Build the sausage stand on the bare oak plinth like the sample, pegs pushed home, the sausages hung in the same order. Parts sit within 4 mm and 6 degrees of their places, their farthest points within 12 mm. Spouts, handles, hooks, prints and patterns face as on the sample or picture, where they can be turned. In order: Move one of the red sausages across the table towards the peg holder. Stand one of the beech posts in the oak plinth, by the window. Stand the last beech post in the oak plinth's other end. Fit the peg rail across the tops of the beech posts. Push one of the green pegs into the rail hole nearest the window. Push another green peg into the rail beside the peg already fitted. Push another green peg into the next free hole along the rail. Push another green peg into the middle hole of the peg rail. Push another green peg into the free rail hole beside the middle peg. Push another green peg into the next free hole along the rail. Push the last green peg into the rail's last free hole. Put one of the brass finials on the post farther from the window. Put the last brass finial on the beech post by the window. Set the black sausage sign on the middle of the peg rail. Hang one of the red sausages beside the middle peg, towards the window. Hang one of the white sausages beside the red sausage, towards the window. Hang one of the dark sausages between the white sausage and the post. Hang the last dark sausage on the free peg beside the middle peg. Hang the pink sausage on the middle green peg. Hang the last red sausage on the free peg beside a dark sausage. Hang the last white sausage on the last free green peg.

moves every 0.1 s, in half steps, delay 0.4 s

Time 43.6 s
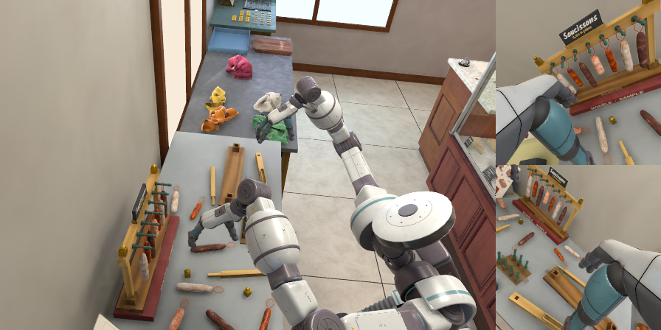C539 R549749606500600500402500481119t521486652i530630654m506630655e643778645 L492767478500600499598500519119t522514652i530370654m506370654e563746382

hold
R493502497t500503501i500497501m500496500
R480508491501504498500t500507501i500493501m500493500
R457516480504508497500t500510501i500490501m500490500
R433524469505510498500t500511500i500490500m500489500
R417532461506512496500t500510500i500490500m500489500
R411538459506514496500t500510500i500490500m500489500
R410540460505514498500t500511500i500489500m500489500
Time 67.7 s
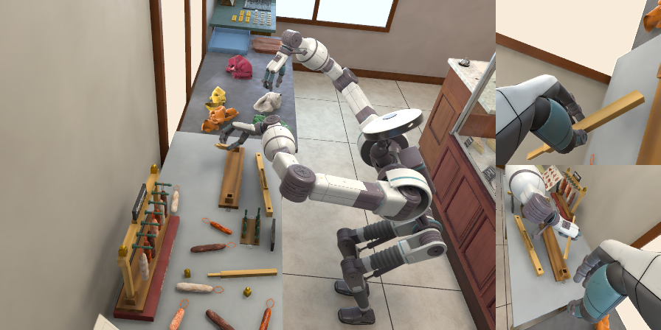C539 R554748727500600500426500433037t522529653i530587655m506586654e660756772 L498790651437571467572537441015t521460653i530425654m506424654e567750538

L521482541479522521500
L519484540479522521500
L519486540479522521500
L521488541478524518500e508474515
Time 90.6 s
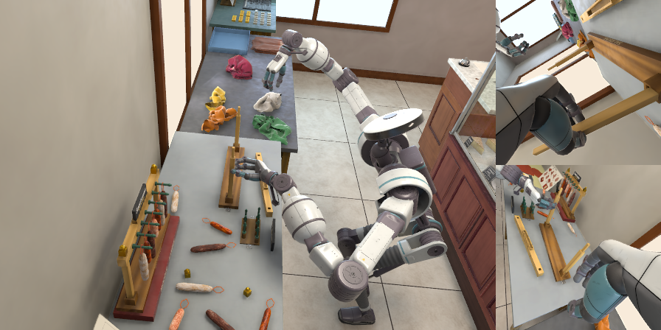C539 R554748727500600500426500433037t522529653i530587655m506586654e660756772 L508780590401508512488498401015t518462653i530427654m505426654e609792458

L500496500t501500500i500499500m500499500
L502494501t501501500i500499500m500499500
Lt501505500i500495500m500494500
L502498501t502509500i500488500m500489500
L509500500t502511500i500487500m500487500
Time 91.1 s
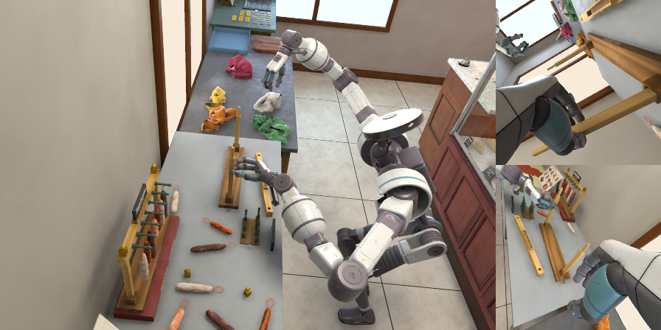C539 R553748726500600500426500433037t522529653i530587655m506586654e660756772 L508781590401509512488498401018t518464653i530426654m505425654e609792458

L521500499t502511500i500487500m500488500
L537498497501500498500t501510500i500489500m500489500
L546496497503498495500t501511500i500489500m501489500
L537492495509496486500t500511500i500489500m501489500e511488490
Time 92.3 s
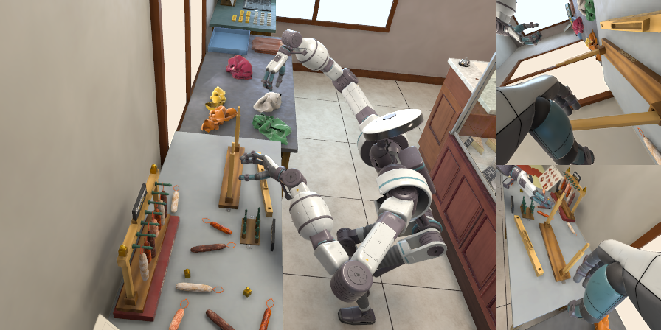C539 R553748727500600500426500433037t522529653i530587655m506586654e660756772 L517778589404528508495512401085t521495653i530390655m506390655e611788457

L506484501522488473500i500495499m500493500
L509486500522486473500m500497500
L512486499522486471500t500501500i500496499e493490506
L508486502522486471500e489490508
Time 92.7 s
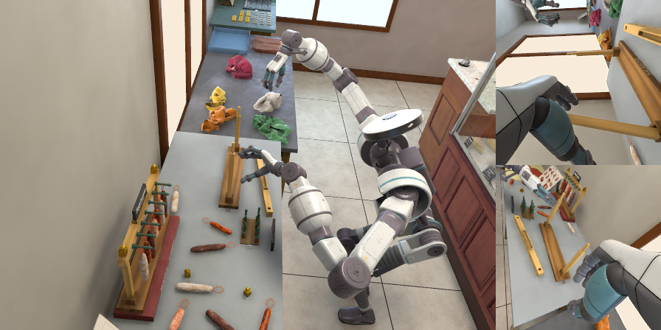C539 R554748726500600500426500433037t522529653i530587655m506586654e660756772 L517775588411546507505526404111t521509653i530377655m506378655e609786458

L500482504523484473500e482494514
L492480507523484473500e478494518
L482476509523484473500
L473470511523484473500
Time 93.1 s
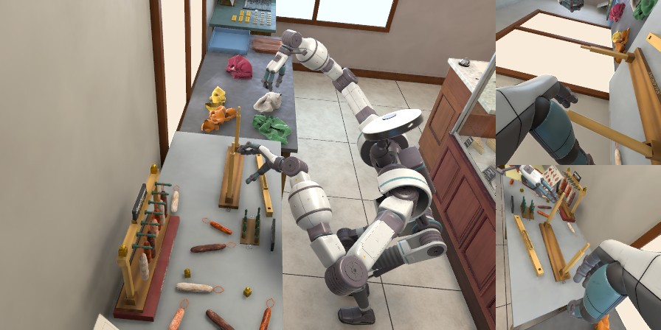C539 R553748727501600500426500433037t522529653i530587655m506586654e660756772 L520772588424564509523540411119t522514651i530370654m506370655e607785460

L465470514522484473500
L453464516523482475500
L443462518523482475500
L438460520522482477500
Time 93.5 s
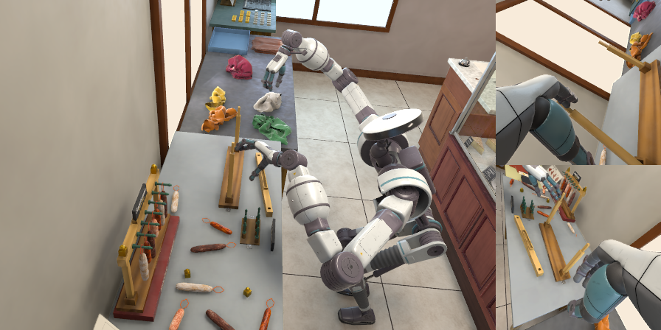C539 R553748726500600500426500433037t522529653i530587655m506586654e660756772 L520769589435575512540547421119t522514652i530370653m506370655e602784463

L439464518521482479500e461480546
L451488515517486483500
L467516509511490490500
L482546505504496495500
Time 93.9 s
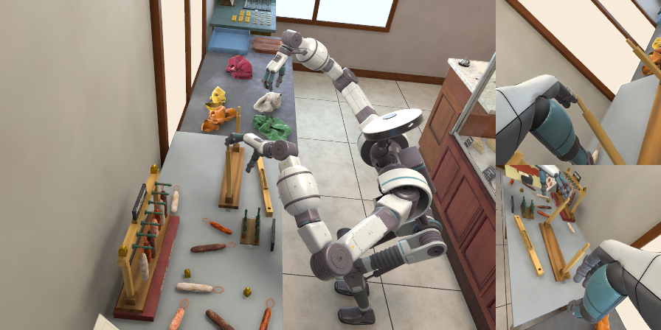C539 R554748726500600500426500433037t522529653i530587655m506586654e660756772 L510762593451585519561549438119t522514652i530370654m506370655e593782472

L493558501
L498550499
L503534499502500501500
L502516501
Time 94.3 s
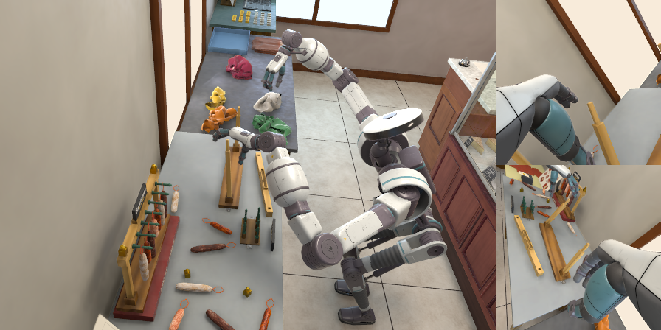C539 R554748727500600500426500433037t522529653i530587655m506586654e660756772 L500759596461588525573547450119t522514652i530370654m506370655e587780480

hold
hold
hold
L496502503
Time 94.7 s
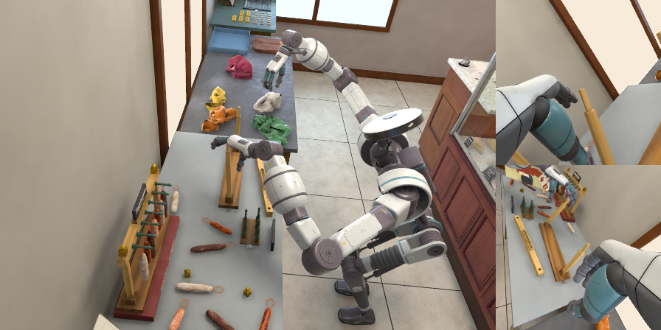C539 R553748726500600500426500433037t522529653i530587655m506586654e660756772 L499769596461588526573547451119t522514652i530370654m506370655e588786478

L495504506
L492510512
L490516511
L493520506
L497522496e505504494
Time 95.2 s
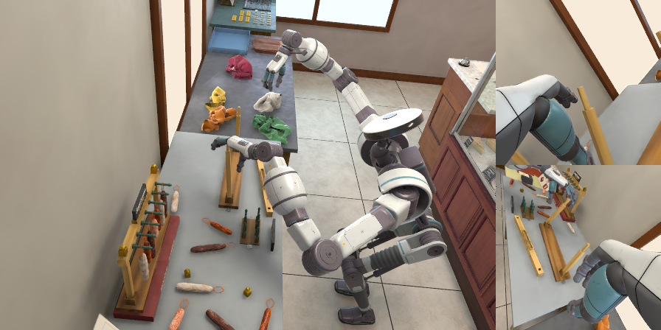C539 R554748726500600500426500433037t522529653i530587655m506586654e660756772 L499770597461588526573547451119t522514652i530370654m506370655e588786478

L502524492
L504522491
L504522491
L502522490
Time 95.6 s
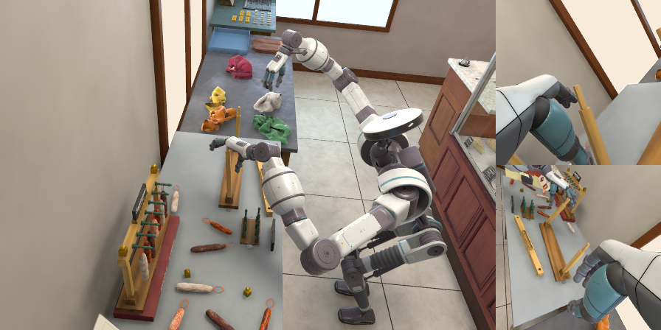C539 R553748727500600500426500433037t522529653i530587655m506586654e660756772 L498772599461588526573547451119t522514652i530370654m506370655e587788480

L502524490498500499500
L502524490
L501522494
L497522496
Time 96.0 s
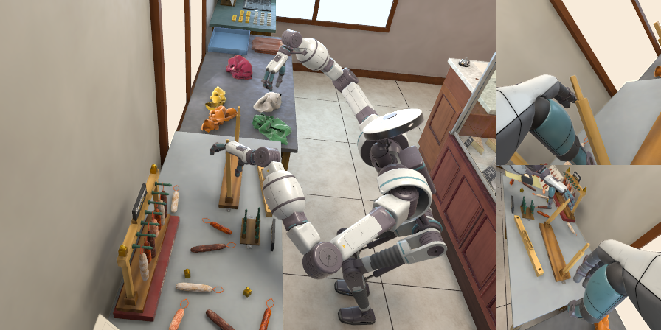C539 R554748726500600500426500433037t522529653i530587655m506586654e660756772 L498777597461588526573547451119t522514652i530370654m506370655e589790477

L496522498
L496520500
L496514500
L497508501
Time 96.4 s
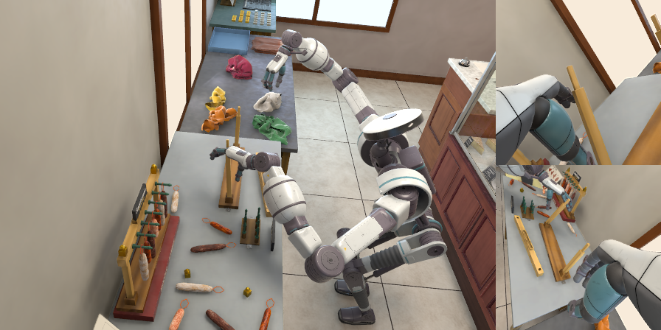C539 R554748726500600500426500433037t522529653i530587655m506586654e660756772 L499782595461588526573547451119t522514652i530370654m506370655e591792475

hold
hold
hold
L500500500504498497500t500497501i500503501m500503500
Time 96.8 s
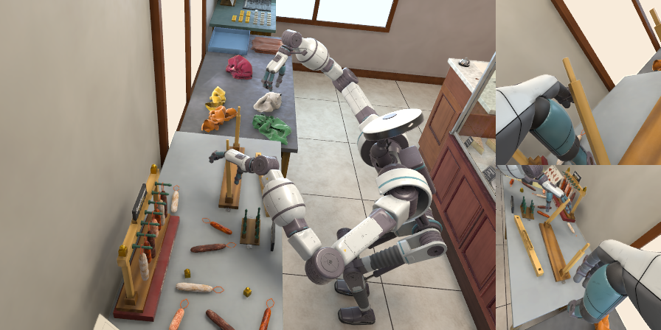C539 R553748726500600500426500433037t522529653i530587655m506586654e660756772 L498786595461588526574547451119t522514652i530370654m506370655e592794475

L500498500508496493500t500493501i500507501m500507500
L500496500511494485500t500490501i500510501m500510500
L498496499516492479500t499489501i500510500m500511500e497494501
L498496499520492476500t499490500i500510500m500511500
L501496498521490474500t499490500i500510500m500511500
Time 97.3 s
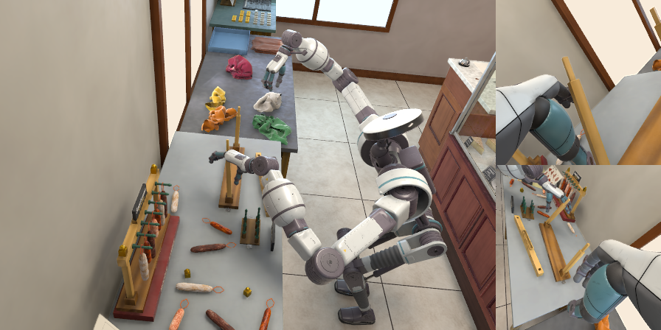C539 R554748726500600500426500433037t522529653i530587655m506586654e660756772 L498787595461589526574547452119t522514652i530371654m506370655e592795475

L501494498521490474500t500489500i500510500m500511500
L500494500521490474500t500489500i500511500m500511500
L498496499523490473500t500489500i500511500m500511500
L499498497523490473500t500490500i500511500m500511500
